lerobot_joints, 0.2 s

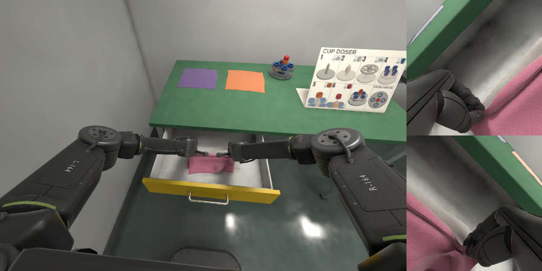R joints 75 18 -125 75 -148 43 -79, 575 -90 765, -1 0 -100, 100 0 -1, 0, tips 10 34 103, 19 41 105, 3 46 105, -10 38 102, -23 40 92. L joints 67 21 -113 73 29 -46 91, 578 92 760, -1 1 -100, -100 0 1, 0, tips 11 -33 103, 17 -42 105, 4 -45 104, -11 -38 102, -23 -39 92. Torso joints 775. Base. Head 5 50. Camera 132 7 1441, 64 6 -77, 9 -100 0
{"right_j1.pos": 74.5, "right_j2.pos": 18.1, "right_j3.pos": -124.8, "right_j4.pos": 74.7, "right_j5.pos": -148.0, "right_j6.pos": 43.1, "right_j7.pos": -79.1, "right_grip.pos": 0, "right_thumb_x.pos": 10.1, "right_thumb_y.pos": 34.3, "right_thumb_z.pos": 103.2, "right_index_x.pos": 18.7, "right_index_y.pos": 41.3, "right_index_z.pos": 105.3, "right_middle_x.pos": 3.2, "right_middle_y.pos": 45.7, "right_middle_z.pos": 105.4, "right_ring_x.pos": -10.0, "right_ring_y.pos": 38.4, "right_ring_z.pos": 102.4, "right_little_x.pos": -23.3, "right_little_y.pos": 40.0, "right_little_z.pos": 91.9, "left_j1.pos": 67.2, "left_j2.pos": 20.9, "left_j3.pos": -112.7, "left_j4.pos": 72.6, "left_j5.pos": 29.1, "left_j6.pos": -45.8, "left_j7.pos": 91.1, "left_grip.pos": 0, "left_thumb_x.pos": 11.1, "left_thumb_y.pos": -33.1, "left_thumb_z.pos": 103.0, "left_index_x.pos": 17.5, "left_index_y.pos": -42.0, "left_index_z.pos": 105.5, "left_middle_x.pos": 3.8, "left_middle_y.pos": -44.5, "left_middle_z.pos": 104.0, "left_ring_x.pos": -10.8, "left_ring_y.pos": -38.1, "left_ring_z.pos": 102.1, "left_little_x.pos": -23.4, "left_little_y.pos": -39.4, "left_little_z.pos": 92.0, "t1.pos": 775.4, "forward.pos": 0.0, "left.pos": 0.0, "turn_left.pos": 0.0, "pan.pos": 5.0, "tilt.pos": 50.0}

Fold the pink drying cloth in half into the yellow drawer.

{"right_j1.pos": 72.0, "right_j2.pos": 14.6, "right_j3.pos": -124.9, "right_j4.pos": 64.8, "right_j5.pos": -145.3, "right_j6.pos": 38.1, "right_j7.pos": -82.4, "right_grip.pos": 0, "right_thumb_x.pos": 15.3, "right_thumb_y.pos": 54.0, "right_thumb_z.pos": 94.3, "right_index_x.pos": 15.7, "right_index_y.pos": 26.6, "right_index_z.pos": 98.3, "right_middle_x.pos": 3.7, "right_middle_y.pos": 39.6, "right_middle_z.pos": 102.6, "right_ring_x.pos": -10.0, "right_ring_y.pos": 38.3, "right_ring_z.pos": 102.4, "right_little_x.pos": -23.2, "right_little_y.pos": 39.9, "right_little_z.pos": 91.9, "left_j1.pos": 65.7, "left_j2.pos": 17.3, "left_j3.pos": -112.4, "left_j4.pos": 63.7, "left_j5.pos": 31.4, "left_j6.pos": -41.5, "left_j7.pos": 87.9, "left_grip.pos": 0, "left_thumb_x.pos": 15.1, "left_thumb_y.pos": -50.9, "left_thumb_z.pos": 95.5, "left_index_x.pos": 16.1, "left_index_y.pos": -26.3, "left_index_z.pos": 98.1, "left_middle_x.pos": 4.0, "left_middle_y.pos": -41.1, "left_middle_z.pos": 102.0, "left_ring_x.pos": -10.8, "left_ring_y.pos": -38.0, "left_ring_z.pos": 102.1, "left_little_x.pos": -23.4, "left_little_y.pos": -39.3, "left_little_z.pos": 92.0, "t1.pos": 775.4, "forward.pos": 0.1, "left.pos": 0.1, "turn_left.pos": 0.0, "pan.pos": 5.1, "tilt.pos": 50.0}
